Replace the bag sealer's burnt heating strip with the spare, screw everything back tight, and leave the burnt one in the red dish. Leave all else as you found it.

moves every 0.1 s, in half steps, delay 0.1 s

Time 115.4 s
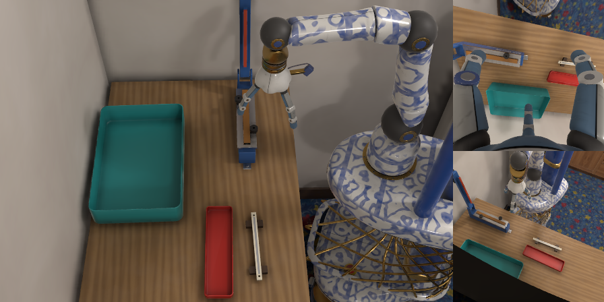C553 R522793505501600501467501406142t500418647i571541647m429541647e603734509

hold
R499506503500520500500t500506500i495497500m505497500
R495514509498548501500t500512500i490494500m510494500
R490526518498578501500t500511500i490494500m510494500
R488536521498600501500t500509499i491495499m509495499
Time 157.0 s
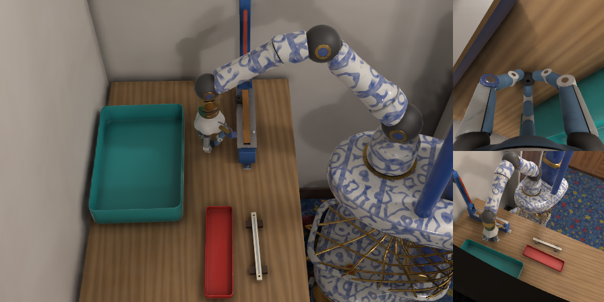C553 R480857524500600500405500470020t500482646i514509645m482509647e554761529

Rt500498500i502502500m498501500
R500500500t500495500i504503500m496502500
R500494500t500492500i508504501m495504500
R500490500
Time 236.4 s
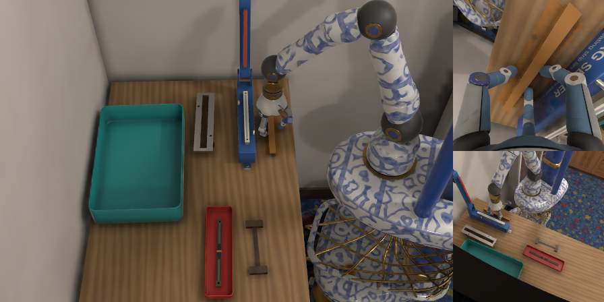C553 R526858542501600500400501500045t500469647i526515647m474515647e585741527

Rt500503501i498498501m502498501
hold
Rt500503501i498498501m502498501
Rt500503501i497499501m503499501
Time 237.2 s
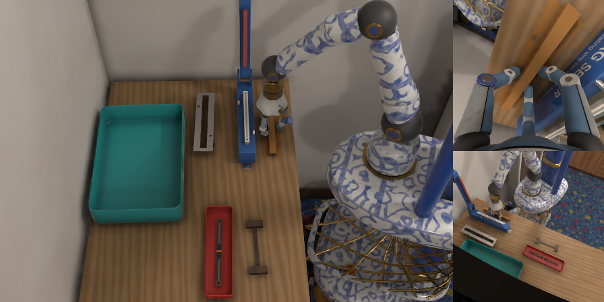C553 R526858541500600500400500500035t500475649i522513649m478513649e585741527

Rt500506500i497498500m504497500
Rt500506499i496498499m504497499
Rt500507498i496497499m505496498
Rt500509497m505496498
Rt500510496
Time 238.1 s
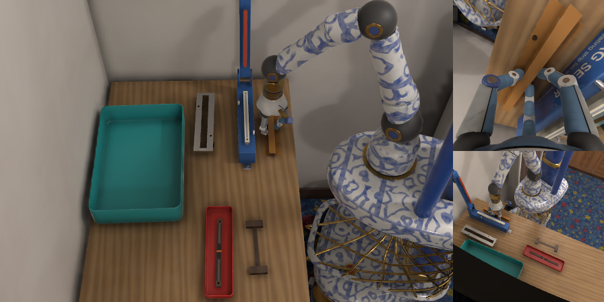C553 R526858541500600500400500500026t500483648i519513649m482513649e585741527

hold
R500488500
R500474500
R500452500
R500436500
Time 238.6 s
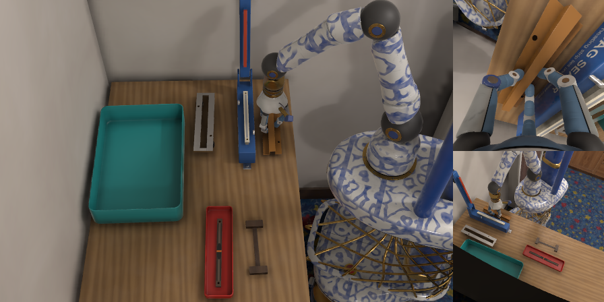C553 R527854541500600500400500500026t500483648i519514650m482513649e586740526

R500426500
R494422501
R467426500
R436438499
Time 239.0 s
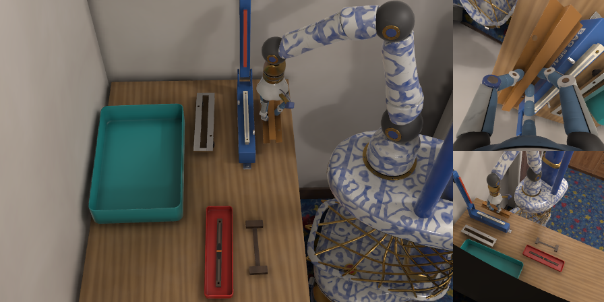C553 R526841541500600500400500500026t500483648i519514650m482513649e593737521

R416472499
R416502499
R441526501
R465534501499498503500
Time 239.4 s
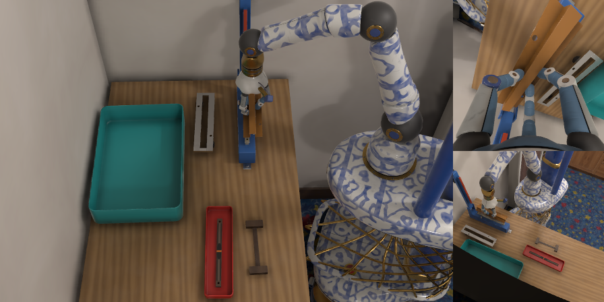C553 R509834541501600500400501500026t500483648i519514650m482513649e584740525

R487524500
hold
R500500500
hold
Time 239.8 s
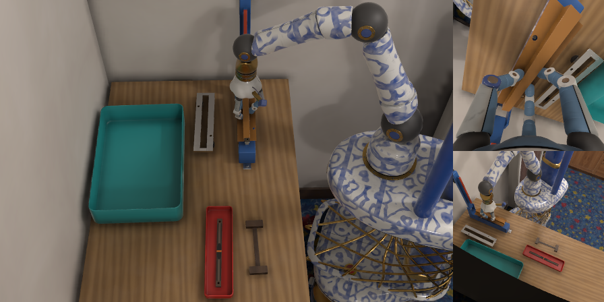C553 R507838541500600500400500500026t500483648i519514650m482513649e580743527

hold
R500502500
R502506499
R502506499
R500504500
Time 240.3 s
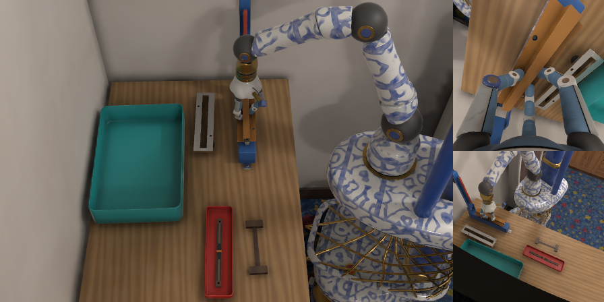C553 R507839541500600500400500500026t500483648i519514650m482513649e580743527

hold
R501502502
R501502502
R500504500
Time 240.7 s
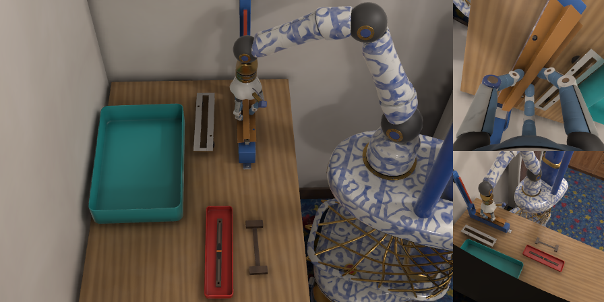C553 R507840542500600500400500500026t500483648i519514650m482513649e579743527

hold
R500504500
R500506500
R500508500
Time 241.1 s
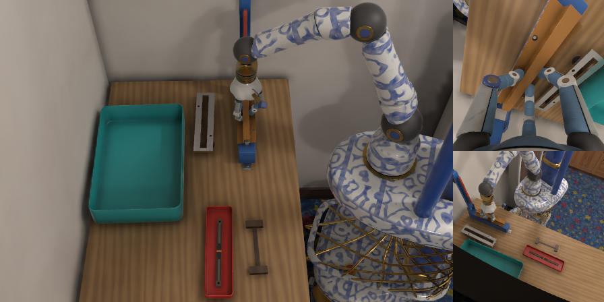C553 R507841541500600500400500500026t500483648i519514650m482513649e579743528

R500508500
R502508499
R502508499
R500508500
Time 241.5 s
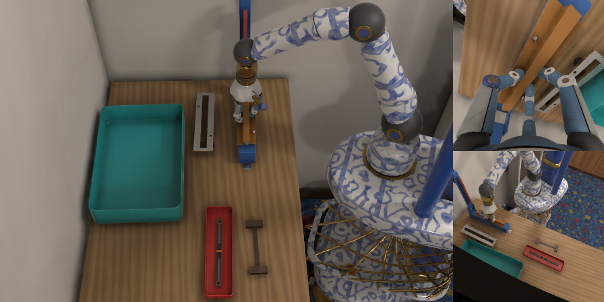C553 R507842541500600500400500500026t500483648i519514650m482513649e578743528

R498508501
R500508500
hold
R501502502
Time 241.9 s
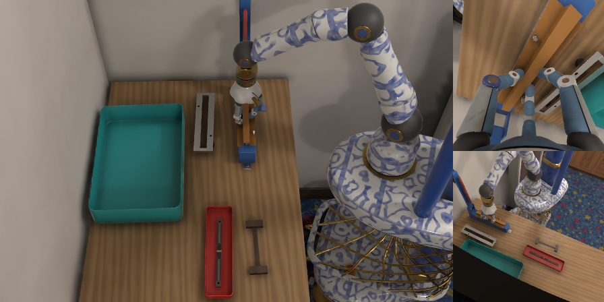C553 R507844541500600500400500499026t500483648i519514649m482513649e578744528

hold
hold
Rt500497499i503502500m497502500
hold
Rt500497499
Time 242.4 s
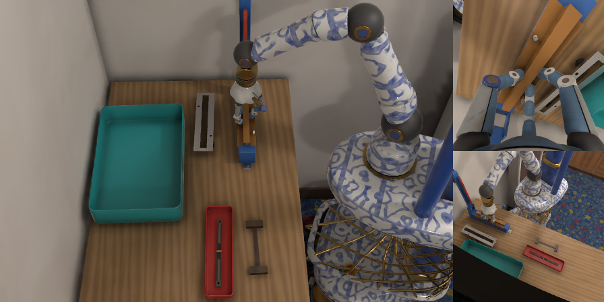C553 R507844542500600500400500500026t500483648i519514649m482513649e578744528

Rt500497499i503501500m497501500
Rt500496500i501501500m497501500
Rt500495500i502500499m497500499
Rt500495500i503500499m497500499
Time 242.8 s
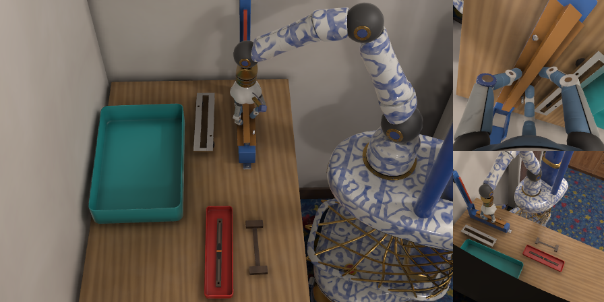C553 R507845542500600500400500500034t500478647i522516649m479515649e578744528

Rt500495500m497500499
Rt500497500i503500499m497500499
Ri503500499
Rm499500499
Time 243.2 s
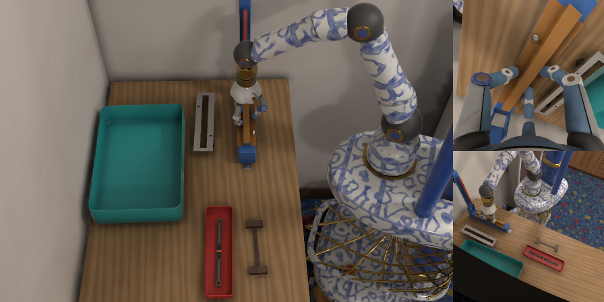C553 R507845542500600500400500500042t500472647i525515648m475515648e578744528

Ri501500499
Rt500498500m499500500
R500494500t500492500i505503499m494503500
R500488500t500487500i510506500m490506500
R500482500t500484500i514508500m486508500
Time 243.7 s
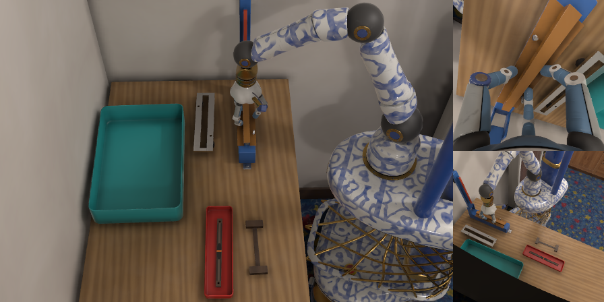C553 R507844542500600500400500500047t500469647i528516647m473516647e578744528

R497476499t500483500i515509500m485509500
R484466499t500483500i515509500m485509500
R462460500
R431470503
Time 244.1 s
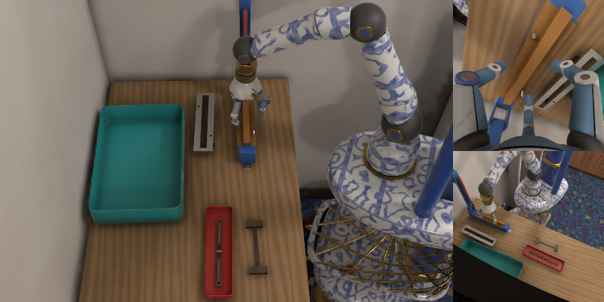C553 R506840541500600500400500500082t500450647i542524647m458524647e579743527

R407486503500502500500
R393508503
R394526500500502500500
R410544501
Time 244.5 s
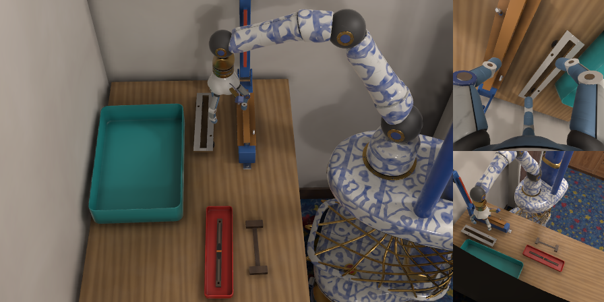C553 R488836542500600500400500500099t500442647i550529647m450529647e565752530

R432554500501502502500
R459554501
R478544501
R494526501
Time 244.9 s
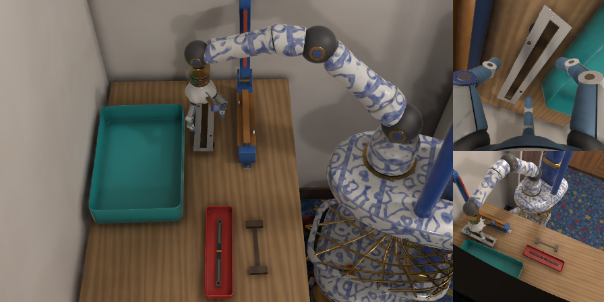C553 R473846542501600500400501502099t500442647i550529647m450529647e552765532

hold
hold
hold
R500506500
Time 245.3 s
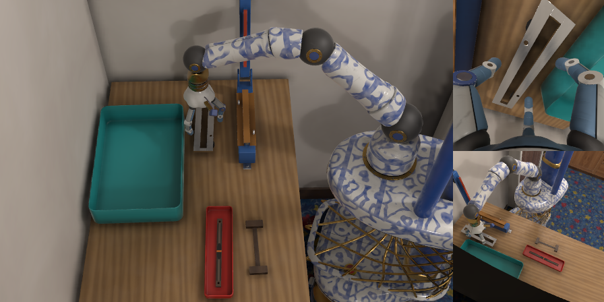C553 R472849542500600500400500502099t500442647i550529647m450529647e551766532

R500516500
R500522500
R500524500
R500520500
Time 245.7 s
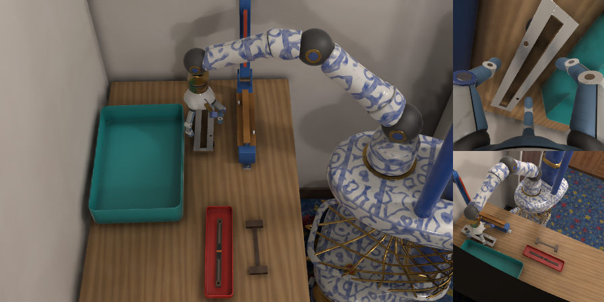C553 R472852542500600500400500502099t500442647i550529647m450529647e550767532

R500518500
hold
hold
hold
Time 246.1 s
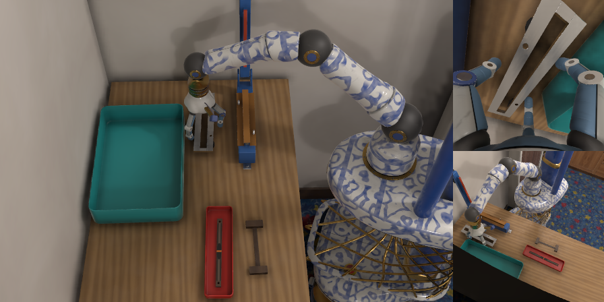C553 R472855542500600500400500502099t500442647i550529647m450529647e549768532

Rt500513500i491494500m509494500
Rt500517501i487493500m513492500
Rt500516501i487493500m512493500
Rt500514500i489493499m512493499
